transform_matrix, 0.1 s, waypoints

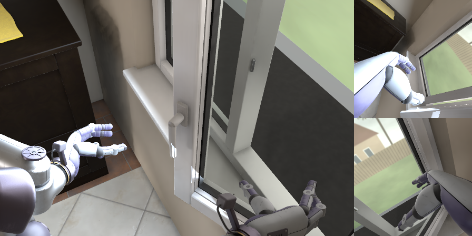R 435 -207 1320, 69 57 -45, 66 -75 6, 106, tips 16 -12 136, 28 115 137, 6 116 138, -18 116 134. L 312 190 1203, 93 -24 -27, -17 -95 27, 73, tips 17 -7 137, 27 -97 138, 6 -96 138, -11 -31 88. Camera 43 -357 1948, 44 50 -75, 75 -66 0
right matrix: 0.303 0.656 0.691 0.435 0.335 -0.752 0.567 -0.207 0.892 0.059 -0.448 1.320; gripper: 0.106; thumb: 0.016 -0.012 0.136; index: 0.028 0.115 0.137; middle: 0.006 0.116 0.138; ring: -0.018 0.116 0.134
left matrix: 0.323 -0.168 0.932 0.312 0.202 -0.949 -0.241 0.190 0.925 0.266 -0.272 1.203; gripper: 0.073; thumb: 0.017 -0.007 0.137; index: 0.027 -0.097 0.138; middle: 0.006 -0.096 0.138; ring: -0.011 -0.031 0.088

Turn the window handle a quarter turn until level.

right matrix: 0.303 0.655 0.692 0.435 0.336 -0.753 0.566 -0.226 0.892 0.061 -0.448 1.321
left matrix: 0.179 -0.207 0.962 0.322 0.163 -0.958 -0.236 0.158 0.970 0.199 -0.138 1.207; gripper: 0.058; thumb: 0.017 -0.014 0.137; index: 0.026 -0.090 0.138; middle: 0.005 -0.089 0.138
